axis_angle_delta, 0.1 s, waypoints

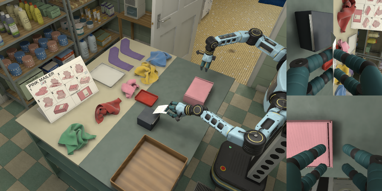R 559 -121 172, 0 0 -100, 0 -100 0, 25, tips 19 -20 131, 19 21 131, -19 21 131, -19 -21 131. L 621 390 182, 86 -5 -51, 51 -3 86, 0, tips 18 4 129, 19 -6 130, -19 -5 130, -19 5 130. Base. Camera 327 1227 1233, 34 -60 -73, -87 -50 1

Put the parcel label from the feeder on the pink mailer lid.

right position: 0.0 0.0 0.0; rotation: -0.40 -0.57 -0.72 0.3; gripper: 2.5; thumb: 0.0 0.0 0.0; index: 0.0 0.0 0.0; middle: 0.0 0.0 0.0; ring: 0.0 0.0 0.0
left position: -1.6 -6.0 -0.1; gripper: 0.0; thumb: 0.0 -2.1 -1.4; index: 0.0 3.3 -2.5; middle: 0.0 3.4 -2.6; ring: 0.0 -3.3 -2.5
base: 0.0 0.0 0.0
